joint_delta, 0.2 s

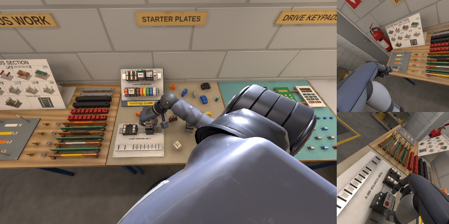R joints -8 24 -5 114 44 -70 -34, 410 -202 81, 2 0 -100, 68 73 1, 25, tips 14 20 124, 15 75 125, 6 45 62, -10 43 56, -22 41 51. L joints 43 60 -11 118 62 -101 30, 494 359 431, 0 0 -100, -100 0 0, 96, tips 15 12 123, 21 -106 124, 4 -106 125, -13 -107 122, -28 -104 102. Torso joints 910. Base. Head -44 57. Camera 99 -48 727, 39 -37 -84, -69 -72 0

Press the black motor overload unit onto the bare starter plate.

R498526540553518458548506t500496500i500504500m500499506r500499502l501500500 L500500500502499500501500 B500500500
